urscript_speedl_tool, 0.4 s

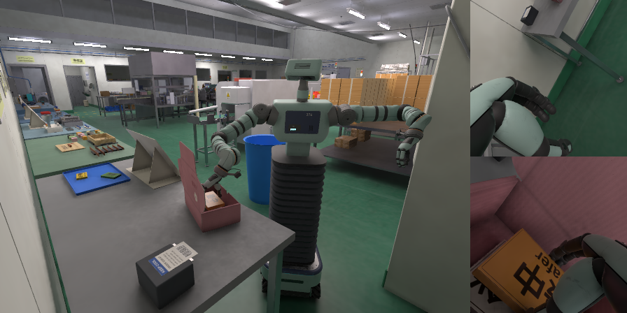R -109 484 884, -2 100 -1, -90 -2 -44, 68, tips 12 -3 104, 18 77 105, 4 78 105. L 729 347 942, 10 98 -15, 84 0 54, 34, tips 13 -16 104, 18 -63 105, 3 -62 105. Base. Camera 545, 0 31 95, 100 1 0

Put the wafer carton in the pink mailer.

speedl(in_tool([0.001, -0.003, 0.073, 0.00, 0.00, 0.00]), a=5) # right
rq_move(86) # right
set_thumb([0.000, 0.000, 0.000]) # right
set_index([0.000, 0.000, 0.000]) # right
set_middle([0.000, 0.000, 0.000]) # right
speedl(in_tool([0.000, 0.000, 0.000, 0.00, 0.00, 0.00]), a=5) # left
rq_move(147) # left
set_thumb([0.000, 0.000, 0.000]) # left
set_index([0.000, 0.000, 0.000]) # left
set_middle([0.000, 0.000, 0.000]) # left
set_base([0.000, 0.000, 0.000])
